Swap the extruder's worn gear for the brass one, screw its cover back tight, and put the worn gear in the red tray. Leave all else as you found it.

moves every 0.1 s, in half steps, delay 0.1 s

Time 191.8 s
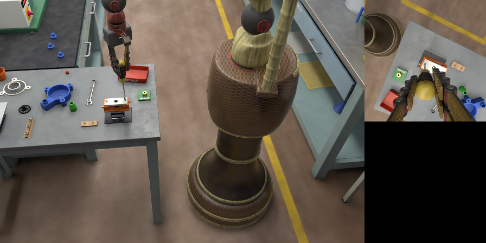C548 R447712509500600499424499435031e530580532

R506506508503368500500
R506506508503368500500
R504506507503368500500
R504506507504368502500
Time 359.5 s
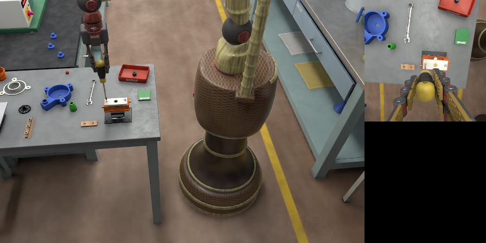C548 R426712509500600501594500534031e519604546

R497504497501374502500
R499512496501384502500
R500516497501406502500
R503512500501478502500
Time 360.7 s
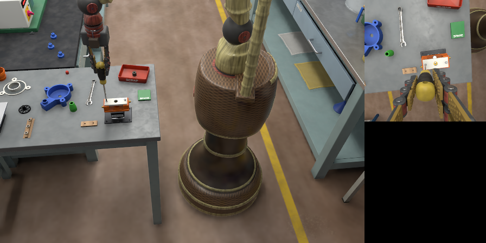C548 R426714509500600502600500493031e518605545

R510506499496632501500
R509506498496632501500
R509506498496632501500
R505506496497632500500
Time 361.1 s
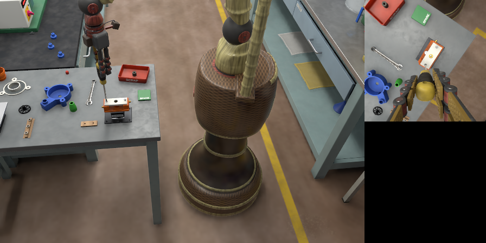C548 R427714508501600501557501418031e519605545

R505506496497632500500
R503506495497632500500
R505506496496632501500
R502506496496632501500
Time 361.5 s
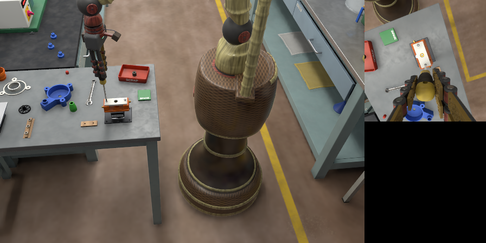C548 R427714507501600501472501404031e518605545

R500506497496632501500
R497506497497632500500
R497506500497632500500
R497506500496632501500
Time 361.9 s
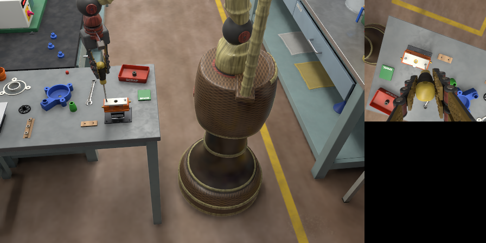C548 R427714506501600500408501462031e518605544

R498506501496630501500
R500506503496614501500
R500506503497590500500
R501506502498552501500
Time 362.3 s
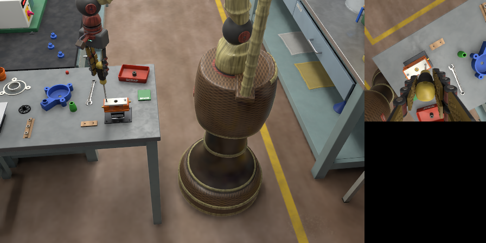C548 R426714506500600499409500541031e517605544

R501506502498522501500
Re496516498
hold
R504506502
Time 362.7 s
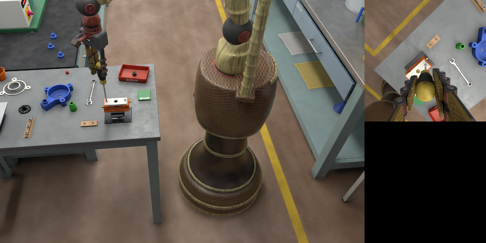C548 R425714506500600500416501555031e517606544

hold
R506500500498486501500
R506486500500456500500
R508480501501420502500
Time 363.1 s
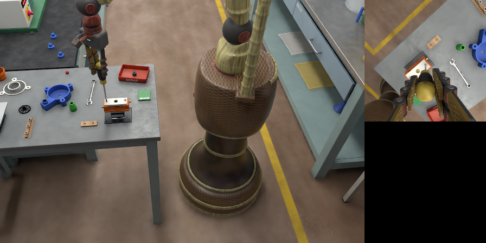C548 R425714506500600499413500549031e517606545

R511480501501392502500
R513490502501376502500
R511494504502372499500
R507496505503370500500
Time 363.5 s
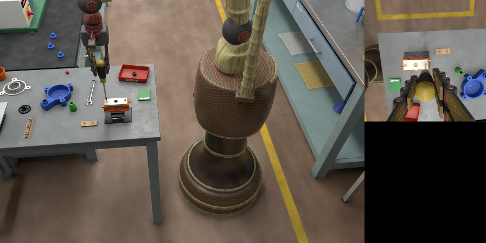C548 R427712506500600499403500476031e519605545

R505496506503370500500
R508496506503370500500
R506496508503370500500
R505496509501370502500
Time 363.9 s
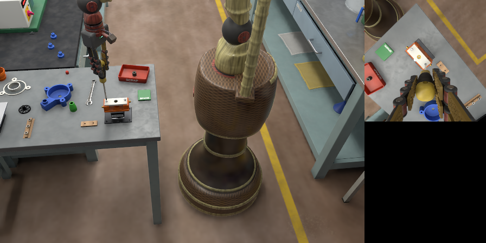C548 R428712507501600500457501410031e519605545

R502496509501370502500
R502496509503370500500
R499496508503370500500
R498496507503370500500
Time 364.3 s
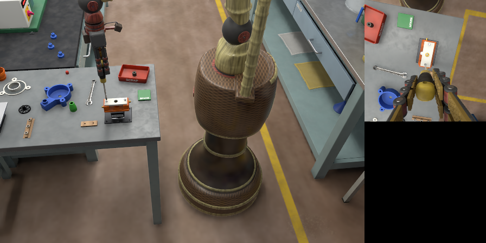C548 R428712508501600501544500410031e520604546

R497496505501370502500
R497494505501370502500
R497494505501370502500
R497496503503370503500
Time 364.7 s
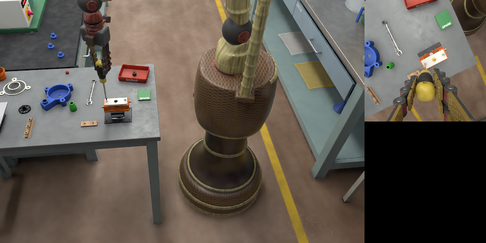C548 R427712509500600501598500479031e519604546

R496498501503370503500
R496498498504370502500
R497500497503370500500
R500506497503378500500
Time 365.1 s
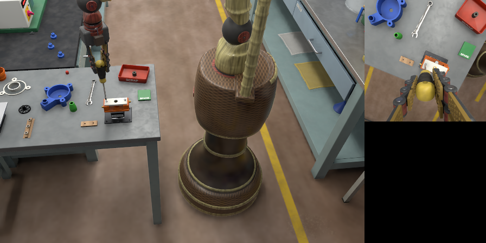C548 R425712509499600501578500563031e519605546

R500516497501390502500
R503516500500440500500
R503508503498514501500
R505508506497578500500
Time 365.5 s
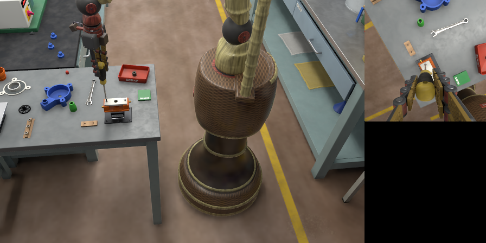C548 R425714508499600500530500595031e518605545

R505508506497610500500
R507508505497620500500
R507508505497622500500
R508508504497624500500
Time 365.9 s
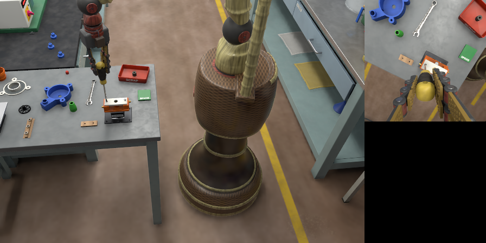C548 R426714509499600501586500552031e518605545

R508508504497624500500
R510508502497624500500
R510508502496624501500
R510508499497624500500
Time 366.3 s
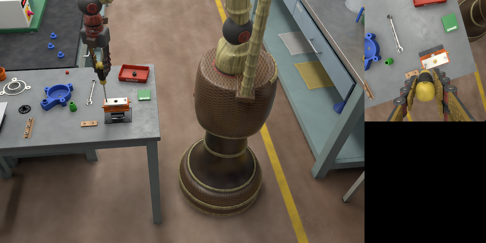C548 R427714509500600502596500471031e518605545

R509508498497624500500
R507508496497624500500
R507508496497626500500
R506506498497624500500
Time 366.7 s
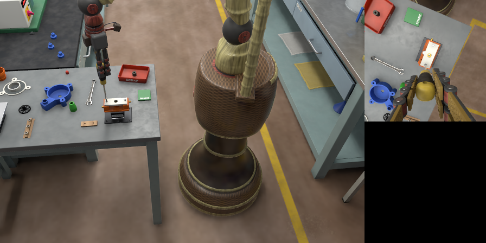C548 R427714508501600501542501409031e518605545

R505506496497624500500
R505506496497624500500
R503506497497624500500
R503506497496614501500
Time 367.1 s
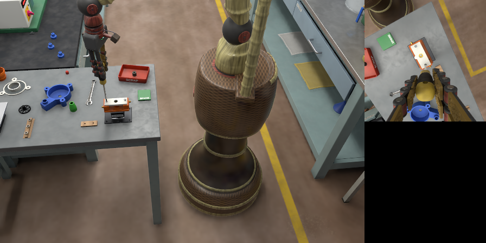C548 R427714507501600501461501408031e518605545

R502506499497598500500
R502506499497570500500
R503506500497538500500
Re494516500
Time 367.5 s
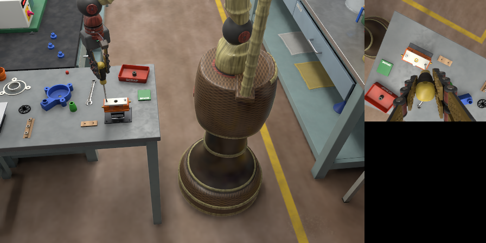C548 R427714506501600500418501443031e518605544

hold
hold
hold
R503506500498520501500
